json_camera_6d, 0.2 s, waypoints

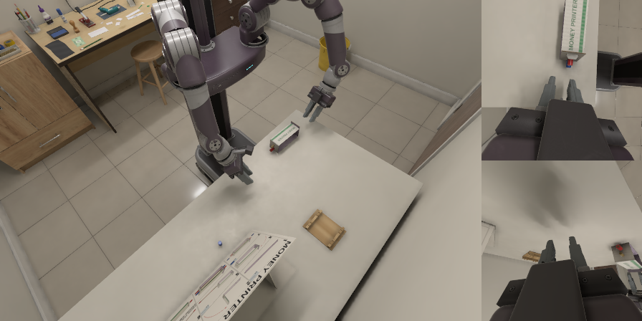R 28 62 915, 55 56 62, -4 -73 68, 30. L 297 -188 1054, -35 74 57, -62 -64 46, 26. Base. Camera 863, -6 -55 -83
{"right": {"position": [0.028, 0.062, 0.915], "rotation": [-0.835, 0.400, 0.378, -0.039, -0.728, 0.685], "gripper": 0.030}, "left": {"position": [0.297, -0.188, 1.054], "rotation": [-0.705, 0.192, -0.683, -0.616, -0.642, 0.456], "gripper": 0.026}, "base": [0.000, 0.000, 0.000]}

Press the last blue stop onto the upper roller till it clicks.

{"right": {"position": [0.002, 0.107, 0.890], "rotation": [-0.755, 0.301, 0.582, 0.237, -0.702, 0.671], "gripper": 0.030}, "left": {"position": [0.297, -0.188, 1.054], "rotation": [-0.706, 0.198, -0.680, -0.620, -0.637, 0.458], "gripper": 0.026}, "base": [0.000, 0.000, 0.000]}
